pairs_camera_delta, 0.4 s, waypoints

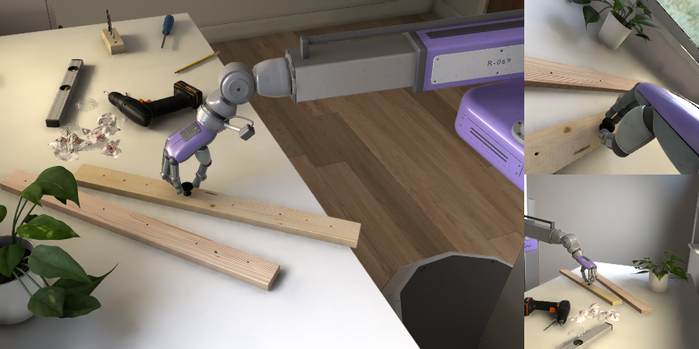R -148 19 1222, -3 77 63, -91 24 -34, 20, tips 16 31 121, 21 67 123, 4 66 123, -13 62 120, -28 63 108. Camera 842, 5 -77 -63

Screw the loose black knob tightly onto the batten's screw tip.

position x=-2 y=+1 z=-2 rotation rx=-1.8 ry=+39.4 rz=+33.1 grip=-15 thumb thumb_x=+1 thumb_y=+12 thumb_z=-4 index index_x=+0 index_y=-8 index_z=-2 middle middle_x=+0 middle_y=-6 middle_z=-2 ring ring_x=+0 ring_y=-1 ring_z=+0 little little_x=+0 little_y=-1 little_z=+0
